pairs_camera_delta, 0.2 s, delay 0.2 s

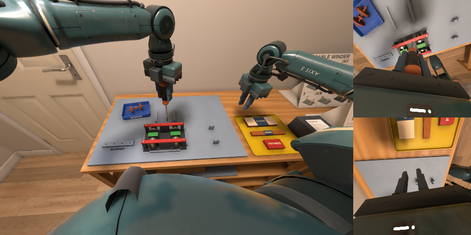R 297 -57 520, 1 69 73, 23 71 -67, 23. L -42 -80 429, 0 69 73, 87 36 -34, 29. Base. Head -18 47. Camera 498, 0 -68 -73

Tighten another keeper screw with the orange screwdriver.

R: position x=+0 y=+0 z=+0 | L: position x=+30 y=-3 z=+0 rotation rx=-0.1 ry=-36.4 rz=-38.8 grip=-29 | base forward=+0 left=+0 turn_left=+0.0 | head pan=+0.1 tilt=+0.0
